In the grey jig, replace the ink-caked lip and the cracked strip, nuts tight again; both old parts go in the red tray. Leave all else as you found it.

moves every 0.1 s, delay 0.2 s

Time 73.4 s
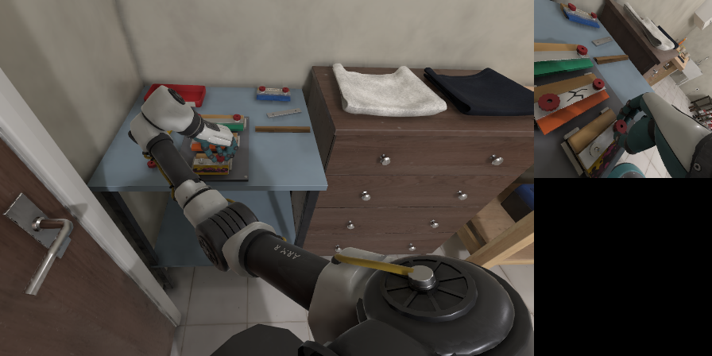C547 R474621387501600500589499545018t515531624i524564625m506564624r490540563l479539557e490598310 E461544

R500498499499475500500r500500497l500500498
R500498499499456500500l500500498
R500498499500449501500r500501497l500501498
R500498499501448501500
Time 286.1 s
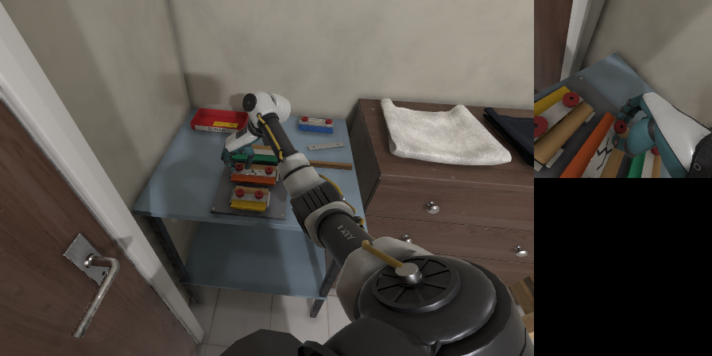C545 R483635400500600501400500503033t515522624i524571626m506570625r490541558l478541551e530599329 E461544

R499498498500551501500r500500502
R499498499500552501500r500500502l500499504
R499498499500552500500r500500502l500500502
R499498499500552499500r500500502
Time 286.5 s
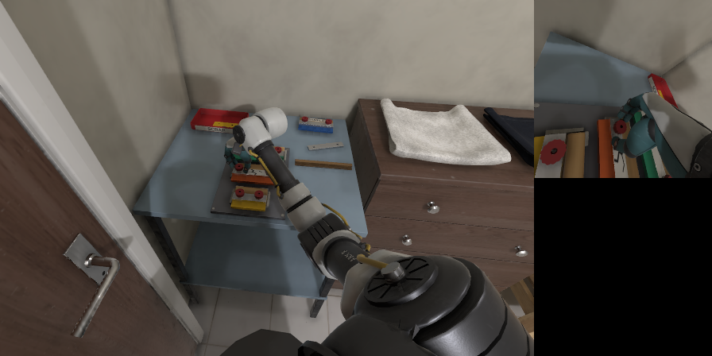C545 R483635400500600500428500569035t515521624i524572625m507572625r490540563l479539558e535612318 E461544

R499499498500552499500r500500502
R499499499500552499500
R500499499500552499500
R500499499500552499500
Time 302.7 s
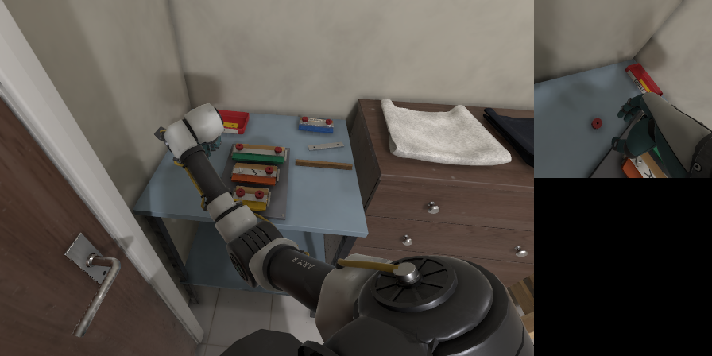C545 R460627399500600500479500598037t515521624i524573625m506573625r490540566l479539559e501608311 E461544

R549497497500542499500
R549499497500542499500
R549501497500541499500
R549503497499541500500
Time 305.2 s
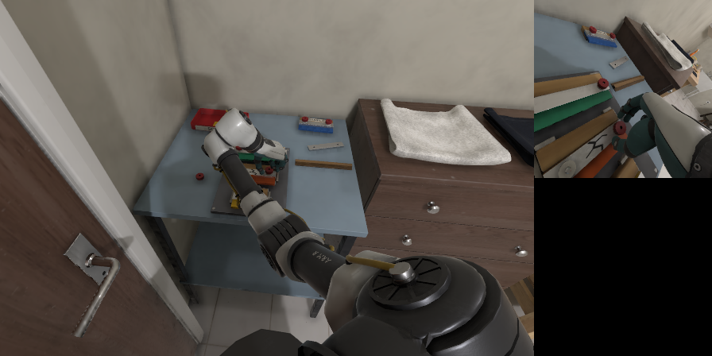C545 R507636398500600500591500541031t515524624i524569626m506570625r490540566l479539559e515610316 E461544

Rt501502499i499498499m500499499
Rt502510497i498494498m500496498r500501498l500501498
Rt502518494i498491497m500492496r500500497l501500497
Rt502519494i499490497r500500497l501501497
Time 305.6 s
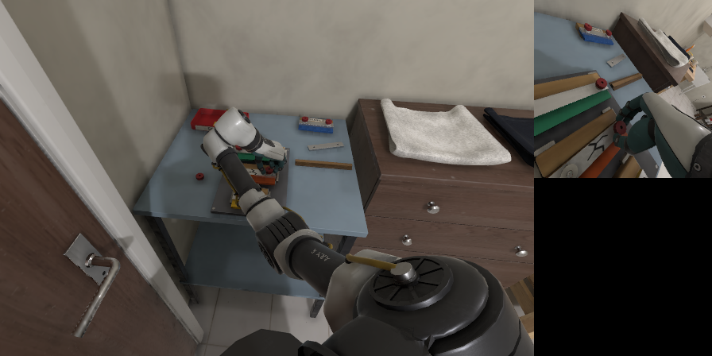C545 R507636398500600500593500536021t515527624i524563626m506564625r490540566l478539559e514609317 E461544

Rt502519494i499489496m500491496r500500497l501501498
Rr500500497l501500498
Rr500500497l500500498
Ri498490497r500500497l500500498
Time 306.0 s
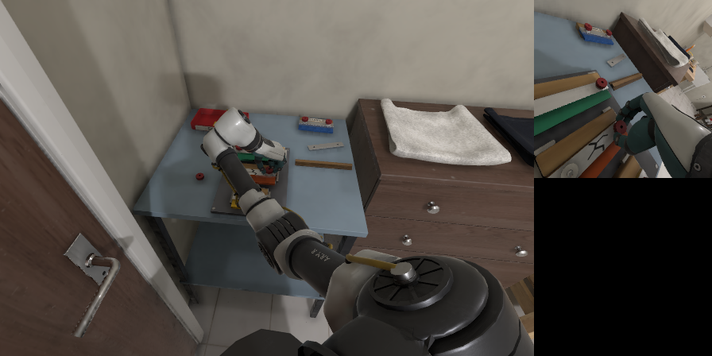C545 R507636398500600500593500536018t515529624i525562625m506563625r490540562l479540556e514609317 E461544

R500497499
Rr500501497l500501498
hold
hold
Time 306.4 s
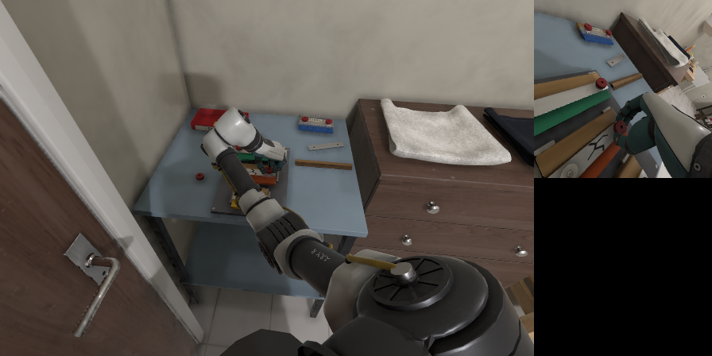C545 R507636398500600500593500536018t515529624i525562625m507563625r490540559l479540553e514609317 E461544

R500497499500477500500r499501499l500501499
R500497499500453500500
R501497498501444500500
R501497498501443500500m499491497r500501499l500500499
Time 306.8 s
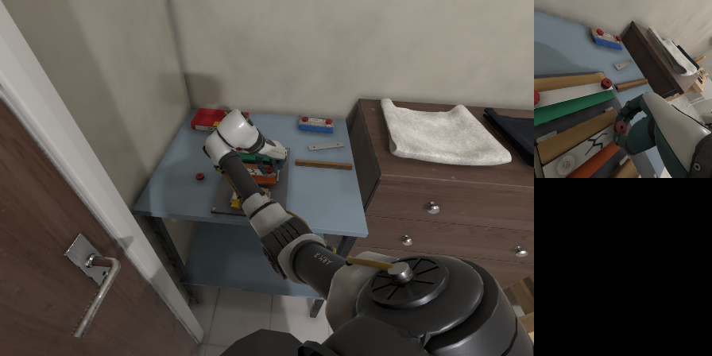C545 R507636398500600499583501556018t515529624i524562625m507563625r490541557l478542552e516611315 E461544

R500497499500444500500
R499498499500443500500
R500498499500445501500
R500497499500451501500t501514496i498493498m500494498
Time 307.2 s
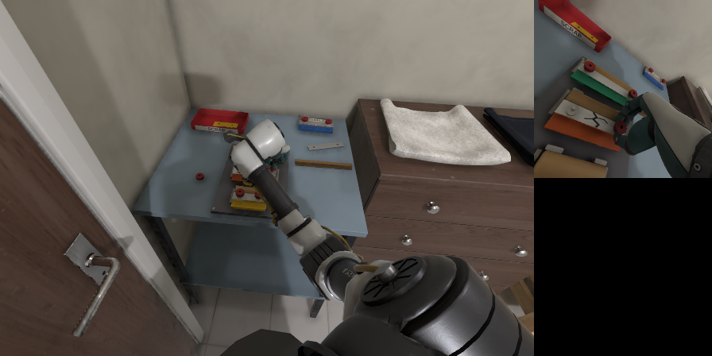C545 R507635398501600500514500599018t515529624i524562625m506562625r490542556l478542551e536619309 E461544

R500497498500468501500t500505499i499498499m500498499
R500497499500489501500t500499500i500501500m500501500
R499498499500518501500t500497500i500503500m500503500
R499498499500541500500t500495500i500504500m500505500
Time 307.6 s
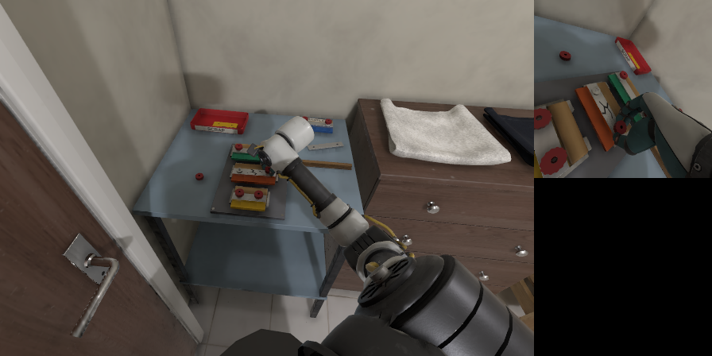C545 R506635398500600500456500590020t516528624i524563625m506563625r490542556l478542551e558613312 E461544

R499499499500553500500t500493500i500508500m500508500r500500503l500499504
R500499499500557500500t500496500r500499504l500499503
R500499499500558499500r500498507l501498505
R500499499499557499500t500506500i499494500m501495500r500498508l501498506
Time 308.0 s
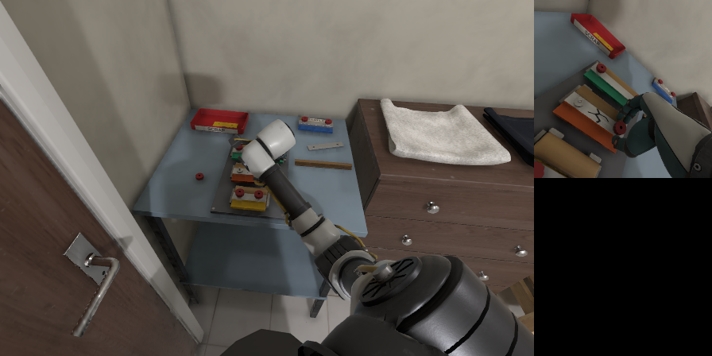C545 R507635398499600500514500599033t515522624i524570625m506570625r490542558l478541553e544618309 E461544

R499499499499557499500t500502500i499498500m501499500
R499498498500555499500t500508499i499496499m500497499r500500501l500500502
R500497497500536499500t500504500i500494500m500495500r500500501l500500501
R500497498500514499500t500505500i500496500m500495500
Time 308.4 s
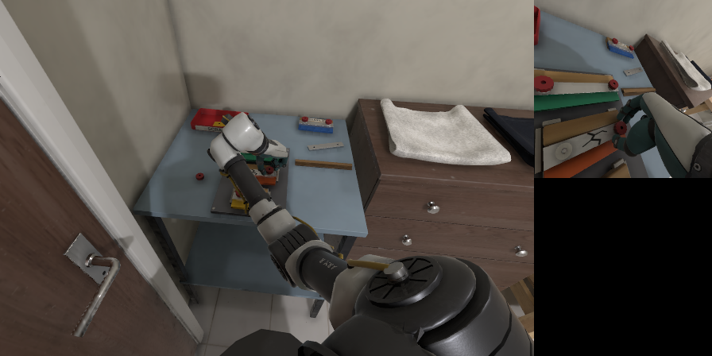C545 R507635398499600500583501556029t515525624i523568625m507569625r490540566l479539559e520614313 E461544

Ri500496500m500496500r500500501
R500499498i500498499m500499499
Rt501510497i499495498m500495498r500500497l501501498
Rt501517495i499492498m499492497
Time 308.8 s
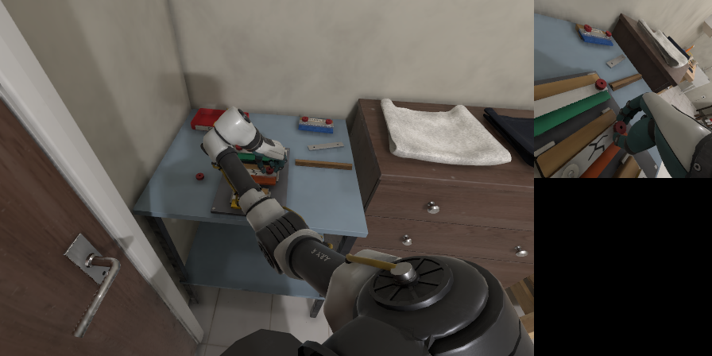C545 R507635398500600500593500536021t515528624i524564625m506565625r490540566l478539560e514609317 E461544

R499499498t501518494i499491498r500500497l501501497
R499500498i499490498m500491497r500500497
Rt501517495i498489497m500491497r500500497l500500498
Rr500500497l500500498
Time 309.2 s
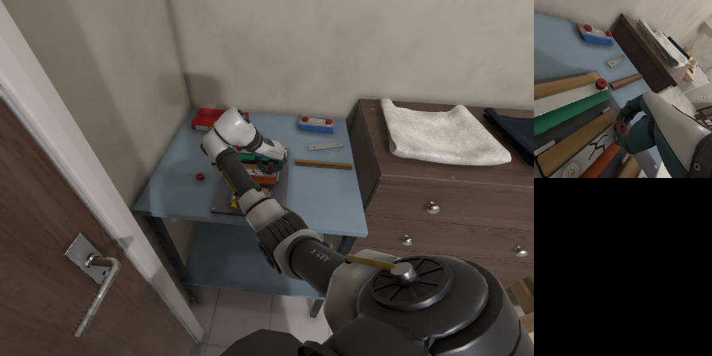C545 R507635398500600500593500537018t516531623i524563625m506564625r490540563l479540557e514609317 E461544

Rr500500497l500500498
hold
R500500498500490500500r500501497l500501498
R500500498500468500500
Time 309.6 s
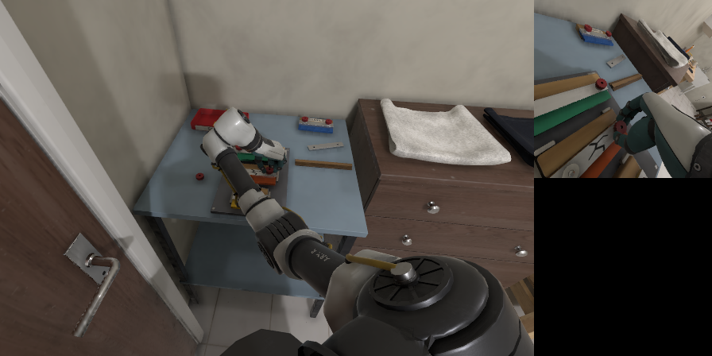C545 R507635398500600500593500537018t516530624i523563626m506564625r490540560l479540554e513609317 E461544

R500500498500450501500
R500500498500444500500t501518494r500501499l500501498
R500500498500443500500
R500500499500442500500
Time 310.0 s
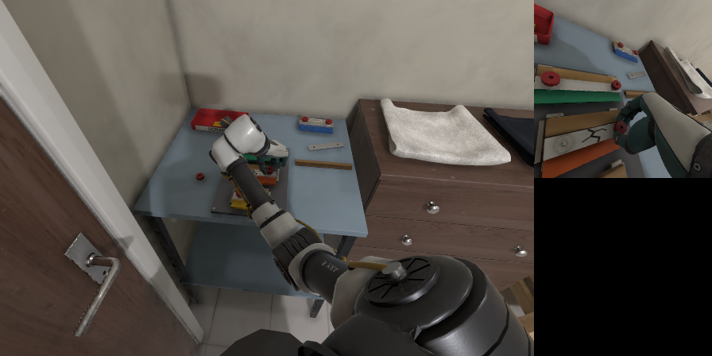C545 R507635398500600500563500577018t516530624i523563626m506564625r490541557l478541552e522615312 E461544

R500500499500443500500r499501499
R500500499500444500500
R499500499500446500500
R499500499500447501500
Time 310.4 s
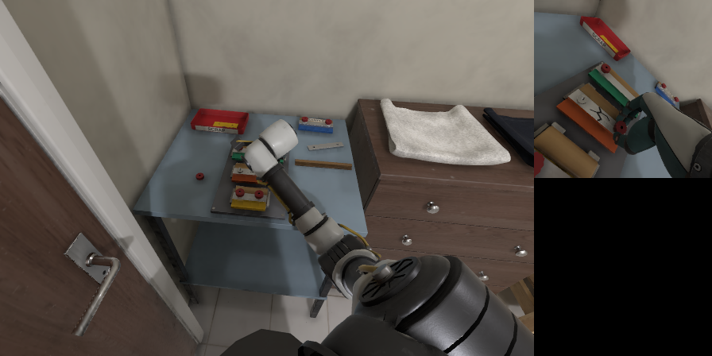C545 R507635398501600500486500599018t516530624i523562625m506563625r490542556l478542551e546618310 E461544

R500500499500450501500
R500499499500452501500
R499500499500454500500
R499500500500454500500
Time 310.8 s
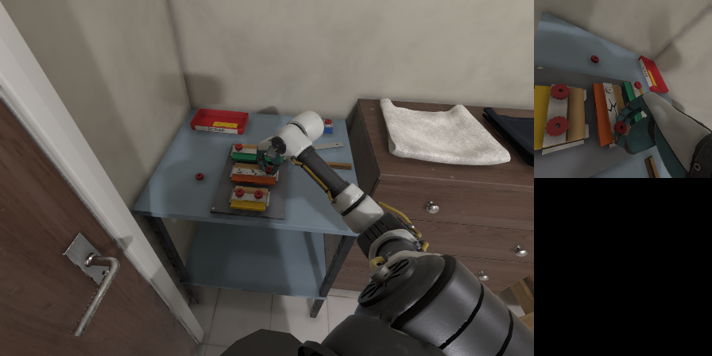C545 R506635398501600500422500562018t516530624i523562625m506563625r490542556l478542551e564607316 E461544

R500500500499453500500
R499500500499453500500
R499500500500456501500
R499500499500459501500
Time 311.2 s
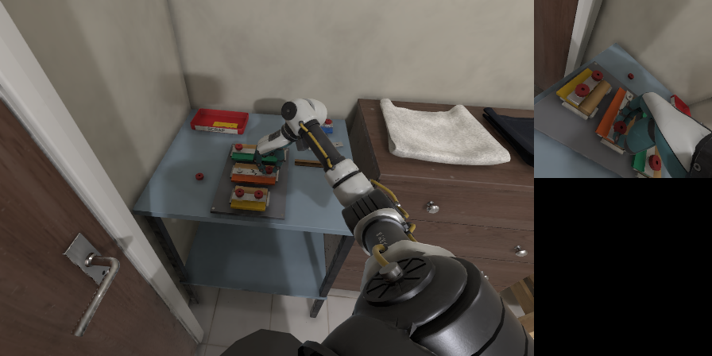C545 R507635398501600500400501499018t516530624i523562625m506563625r490542556l478542551e557600326 E461544

R499499498500467500500t499509498i500495499m500497499
R498499498500480500500t499500500i500499500m500499500
R499500499500500500500t500498500i500502500m500502500
R500500499500521499500t499497500i499504500m500504500
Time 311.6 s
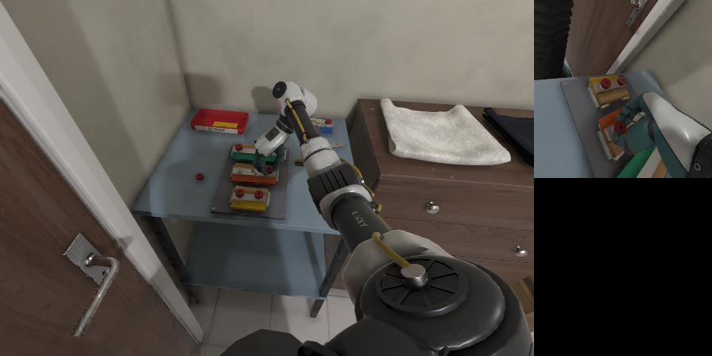C545 R507635398500600500414500449019t517529624i524563626m506563625r490542556l478542551e538591335 E461544

R501499498500533499500t499494500i499509500m500509500r500499502l500499501
R501497497501539500500t499494500i500509499r501497503l501497503
R500497498501544500500t499497500i501505500r500499506l500499504
R499497498500545501500r500500504l500499503
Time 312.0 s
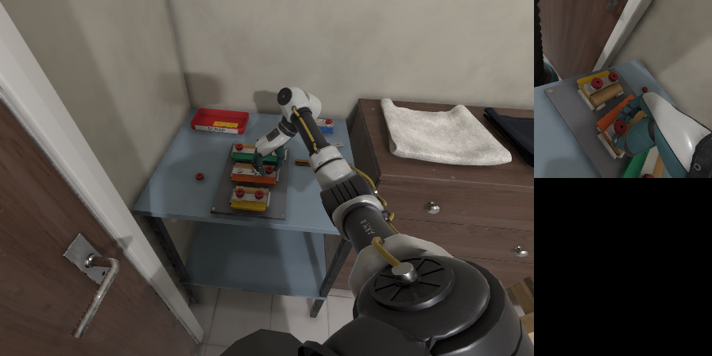C545 R507636398501600500402501479031t516524624i523569626m506569625r490541557l478541551e546595331 E461544

R499498498500546501500i500499500r500499503l500501504
R499498498501546501500r500500502l501499504
R499498499501546500500r500500502l501499504
R499499499500547500500r500500502
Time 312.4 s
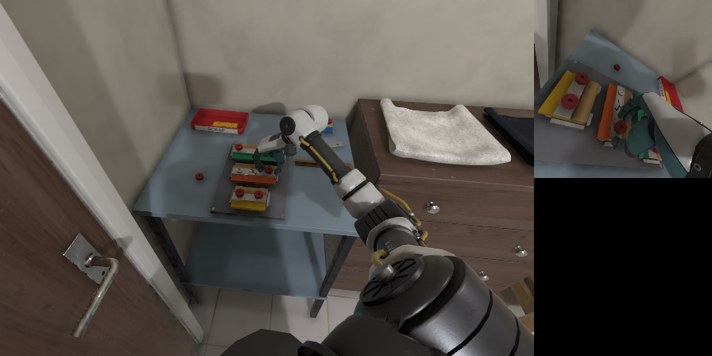C545 R506636398501600500411501545035t515522624i524572625m506572625r490540562l478540556e563602321 E461544

R499499499500549500500r500500502
R499499499500551500500r500500502
R499499499500554500500
R500499499500556500500
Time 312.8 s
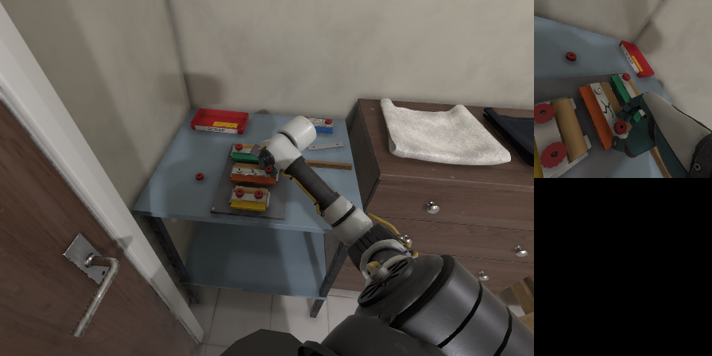C545 R506635398500600500461500592035t515522624i523572625m506572625r490540565l479539560e560612312 E461544

R500499499499556499500
R499499499499557499500
R498499498499556499500t500508500i500492500m501493500
R499499498499557499500t500511500i500489500m501489500
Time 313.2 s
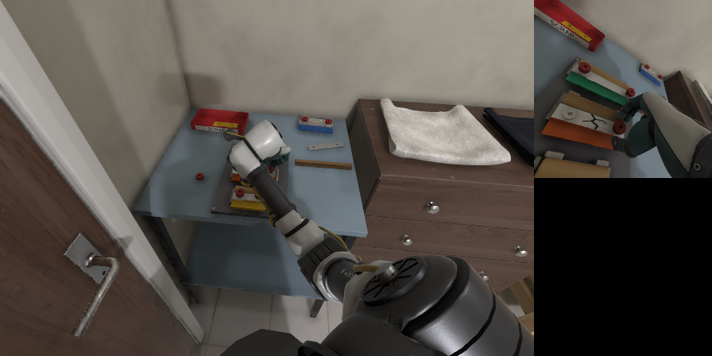C545 R507635398499600501540500591035t515522624i523572625m506572625r490540566l479539560e535619309 E461544

R499498498499550499500t500502500i500497500m500498500
R499497498499528499500t500506498i500499499m500500499r500501499l500500499
R500498498499510500500t501513496i499497498m499497498r500500497l500500497
Rt502521494i499491498m499490497l501500497
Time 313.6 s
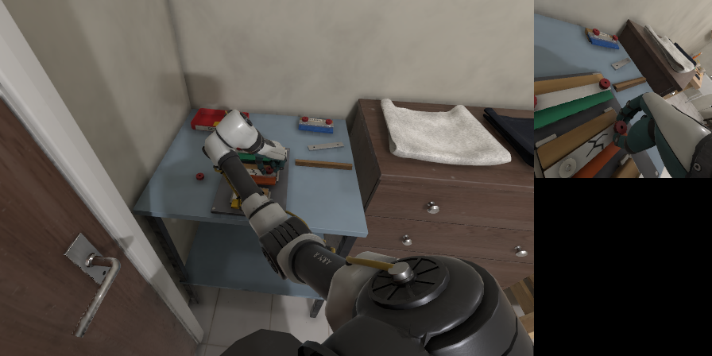C545 R507635398500600501592500540023t515527625i524565625m506566625r490540566l479539560e516611315 E461544

Rt502518495i499491498r500500497l501501497
Rr500500497l501501497
R500498498500499499500r500500497
R500498498500483500500m500493497r500500497l500500498
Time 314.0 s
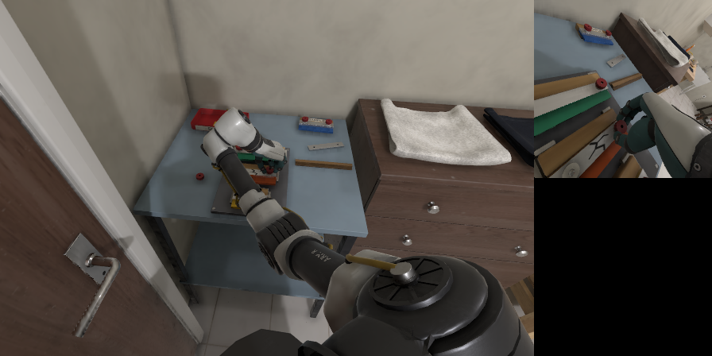C545 R507636398500600500593500536018t515531624i524564625m506564624r490540562l479539556e514609317 E461544

R500499499500461500500t502518494r500501497l500500498
R500498499500448500500
R500498499500444500500r500501498l500501498
R500499499500444500500
